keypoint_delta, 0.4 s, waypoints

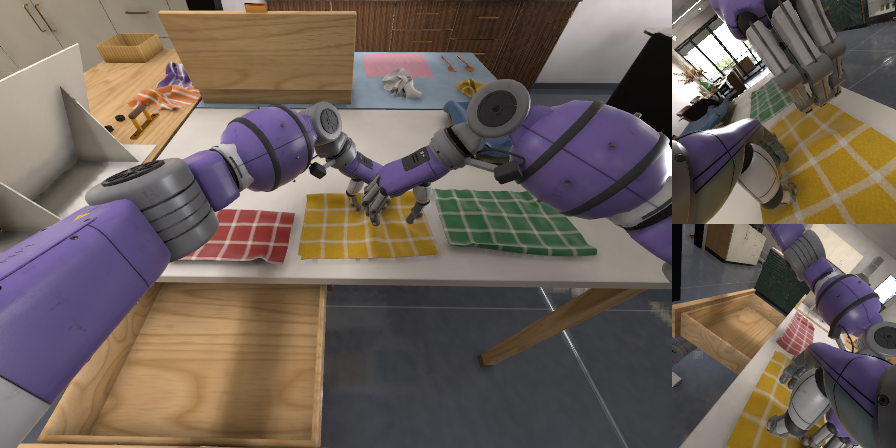R 106 359 317, -1 100 0, -100 -1 0, 49, tips 15 15 125, 21 78 126, 4 78 126, -13 80 122. L 73 437 420, 1 100 0, -100 1 0, 33, tips 16 -27 123, 20 -73 125, 4 -76 124, -12 -75 122. Base. Head 0 50. Camera 1252, 0 77 64, 100 0 0

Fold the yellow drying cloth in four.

R500500500505500500496500500t500501500i500499500m500500500r500500500 L496501500520501500482501500t500491499i500508499m500508500r500509500 E501499
